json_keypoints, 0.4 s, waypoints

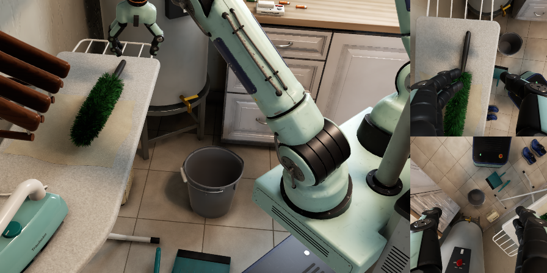R 605 -134 1197, 0 0 -100, 0 100 0, 152, tips 0 -92 177, 15 90 178, -15 90 178. L 740 233 1034, 22 -3 -97, -56 -82 -10, 82, tips 0 58 177, 15 -46 178, -15 -46 178. Camera -305 878 1752, 55 -51 -66, -65 -76 4
{"right": {"points": [604.6, -134.2, 1317.0, 604.7, -220.2, 1197.0, 604.8, -47.9, 1197.1], "thumb": [0.0, -91.7, 176.7], "index": [15.2, 90.1, 178.2], "middle": [-15.2, 90.1, 178.2]}, "left": {"points": [713.5, 236.5, 1150.8, 711.9, 190.7, 1028.7, 768.8, 274.4, 1039.0], "thumb": [0.0, 58.1, 177.1], "index": [15.2, -46.2, 178.4], "middle": [-15.2, -46.2, 178.4]}}

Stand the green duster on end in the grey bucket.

{"right": {"points": [604.6, -134.3, 1317.1, 604.6, -220.3, 1197.0, 604.7, -48.0, 1197.2]}, "left": {"points": [790.0, 247.5, 1111.5, 797.1, 210.5, 990.7, 853.5, 266.6, 1003.7], "thumb": [0.0, 43.9, 177.1], "index": [15.2, -39.8, 178.4], "middle": [-15.2, -39.8, 178.4]}}
